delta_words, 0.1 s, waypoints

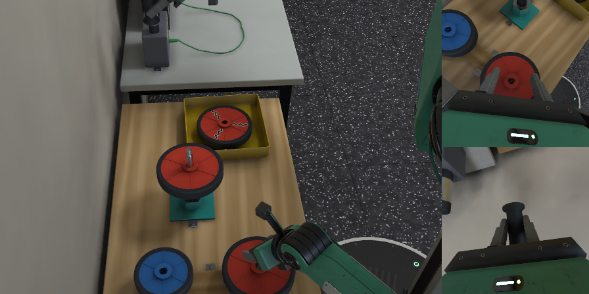R -181 745 1213, -72 69 -1, 1 -1 -100, 31. L 91 976 616, -33 80 50, 83 0 56, 62. Camera 1125, 0 73 69, 100 0 0

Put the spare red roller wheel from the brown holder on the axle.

R away 1 tipaway 0 close 30 L down 9 cw 1 close 5
